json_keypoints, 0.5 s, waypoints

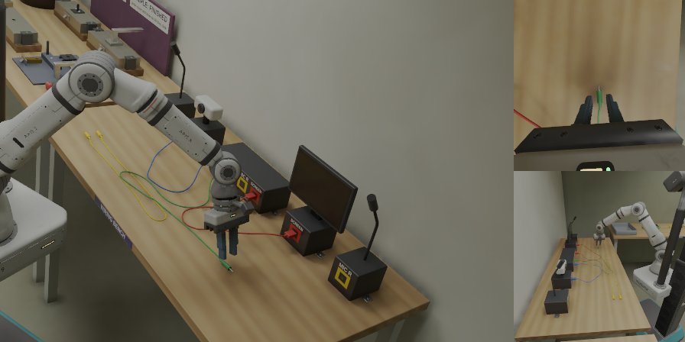R 611 292 48, 29 -8 -95, -27 -96 -1, 25. Base. Camera 1174 -862 1027, -37 79 -49, 84 51 20
{"arm": {"points": [575.4, 300.9, 162.1, 616.9, 313.3, 48.0, 604.6, 270.0, 47.7]}, "base": [0.0, 0.0, 0.000]}

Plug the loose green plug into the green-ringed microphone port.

{"arm": {"points": [575.2, 302.0, 128.5, 616.9, 314.0, 14.4, 604.2, 270.9, 14.1]}, "base": [-0.1, 0.0, 0.000]}
